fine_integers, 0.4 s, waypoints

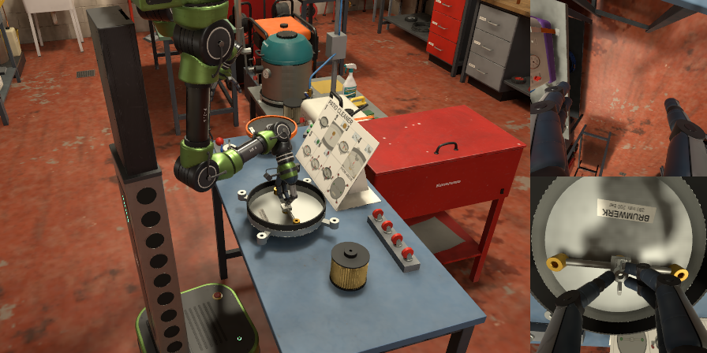R 344 -187 108, 0 2 -100, -7 100 2, 11, tips 0 -13 145, 12 14 147, -12 14 146. L 444 663 154, 12 11 -99, -99 -3 -12, 126, tips 0 75 145, 12 -74 147, -12 -74 147. Base. Camera -288 -1395 1099, 35 76 -55, 91 -42 -2
34406,-18732,10798,-1117,31386,268,1051,0,-1348,14535,1151,1402,14698,-1151,1423,14629,44449,66281,15380,-21421,20701,-130,12610,0,7517,14543,1151,-7408,14653,-1152,-7408,14653,0,0,0

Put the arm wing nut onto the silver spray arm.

34420,-18748,9666,-1123,31381,274,0,0,-384,14193,1151,415,14306,-1152,719,14399,44434,66281,15388,-21419,20700,-127,12610,0,7520,14542,1152,-7410,14652,-1151,-7410,14652,-1,-3,-2
